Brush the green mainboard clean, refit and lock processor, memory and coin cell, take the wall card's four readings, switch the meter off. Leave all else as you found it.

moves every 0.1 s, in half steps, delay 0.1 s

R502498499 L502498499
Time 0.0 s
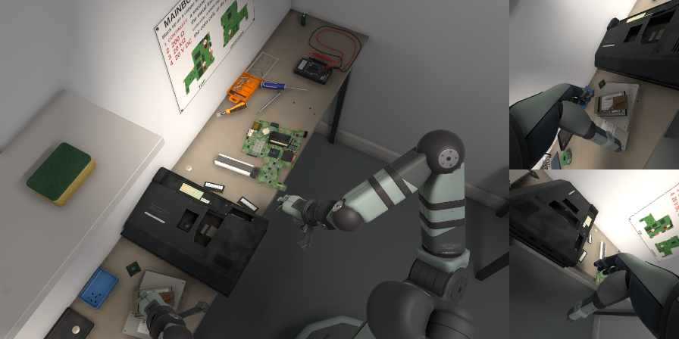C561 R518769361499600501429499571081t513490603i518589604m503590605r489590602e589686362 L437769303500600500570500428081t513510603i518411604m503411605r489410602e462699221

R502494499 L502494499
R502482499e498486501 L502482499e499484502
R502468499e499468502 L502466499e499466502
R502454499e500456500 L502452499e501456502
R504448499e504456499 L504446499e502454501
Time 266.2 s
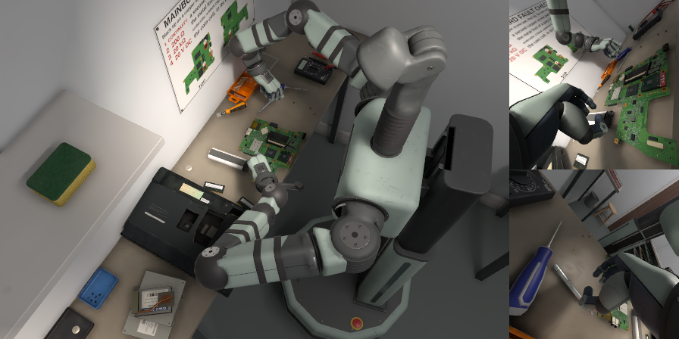C561 R506793485497600498577501437012t514522590i514557591m505537562r491534555e529703479 L496786413486591540531542415006t515474590i515447591m505464563r492466556e474726316

hold
hold
hold
R501498498502500499500
L502500499
hold
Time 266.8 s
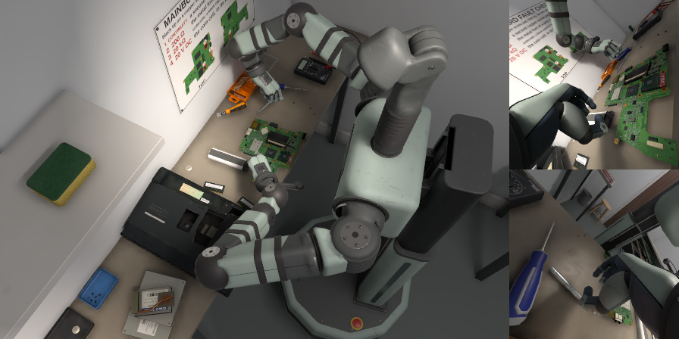C561 R506794484500600500575500433012t514522590i514557591m505537562r491534555e528704478 L496786413486591540531542415006t515474590i515447591m505464563r492466556e474726316

hold
hold
R497518503500502500500
R491536506
R489544507500502500500 L502500499
R491542505
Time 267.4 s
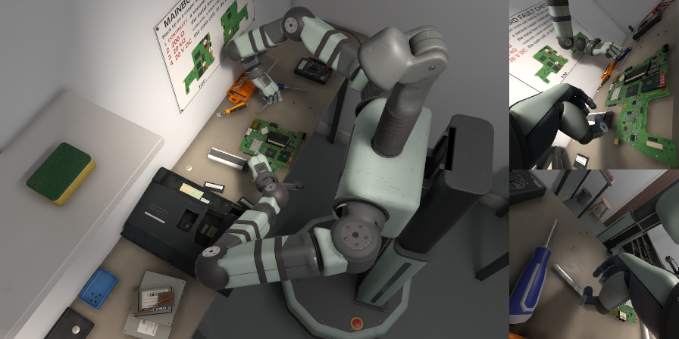C561 R505797485501600500574499433012t514522590i514557591m505537562r491534555e525707477 L497786413486591540531542415006t515474590i515447591m505464563r492466556e474726316

R496536501
R500528500
R501516498
Rt500500501
hold
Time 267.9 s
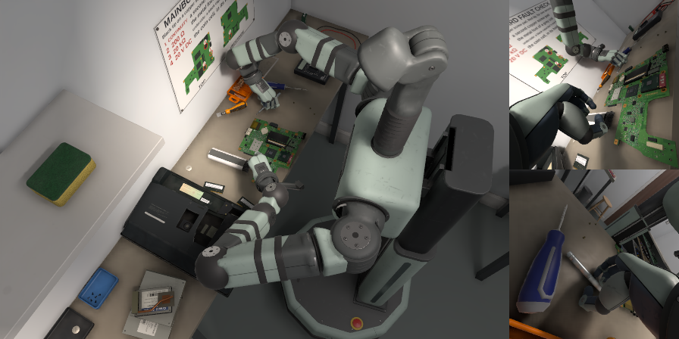C561 R503805486500600500574500432012t514522590i514556590m505537562r491534555e523715475 L497786413486591540531542415006t515474590i515447591m505464563r492466556e474726316

Ri500501502
R504506499t500501501i500500502
R504504499t500504501i500496501
R504502499
Ri500496501
R504502499t500503501i500496501
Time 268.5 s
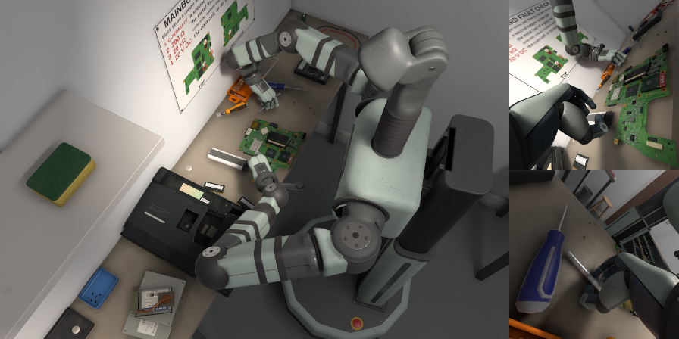C561 R503805486500600500574500432007t514525590i515553591m505537562r491534555e523715475 L497786413486591540531542415006t515474590i515447591m505464563r492466556e474726316

Ri500496501
Rt500502500i500496501
Rt500502500i500496501
Rt500502500i500496500
R502500499t500501501i500498501
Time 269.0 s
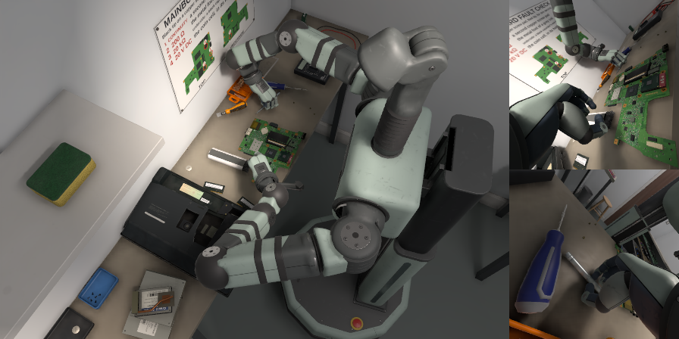C561 R504805486500600500574500432002t514528590i515548591m505537562r491534555e523714475 L497786413486591540531542415006t515474590i515447591m505464563r492466556e474726316

Rt500501499i500499499
Rt501502499i501498499m500500497r500500497
hold
Rt501503499i501496499
Rm500500497r500500498
